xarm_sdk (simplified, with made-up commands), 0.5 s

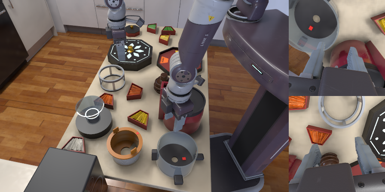R 521 -263 184, -1 0 -100, 0 -100 0, 66. L 397 90 138, 0 0 -100, 26 -97 0, 44. Base. Camera 571 462 678, -14 -67 -72, -98 21 0
right.set_servo_cartesian([520.8, -263.4, 184.5, -179.8, 0.7, 0.0])
right.set_gripper_position(597)
left.set_servo_cartesian([397.5, 90.3, 138.3, 180.0, -0.2, 14.9])
left.set_gripper_position(401)
base.move(0.0, 0.0, 0.0)

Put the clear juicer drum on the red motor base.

right.set_servo_cartesian([554.7, -281.0, 128.9, -179.4, 0.4, 0.0])
left.set_servo_cartesian([398.6, 90.1, 138.2, 180.0, -0.2, 14.9])
base.move(0.0, 0.1, 0.0)
